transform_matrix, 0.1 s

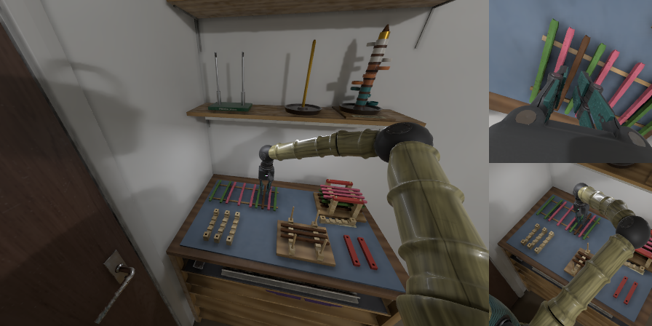R 845 -204 91, -1 -1 -100, 21 98 -1, 21. Base. Camera 141 -10 694, 86 -9 -51, -11 -99 0
matrix: -0.979 0.205 -0.007 0.845 0.205 0.979 -0.006 -0.204 0.006 -0.007 -1.000 0.091; gripper: 0.021
base: 0.000 0.000 0.000

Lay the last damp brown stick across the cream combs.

matrix: -0.957 0.290 0.000 0.844 0.290 0.957 -0.006 -0.205 -0.002 -0.006 -1.000 0.079
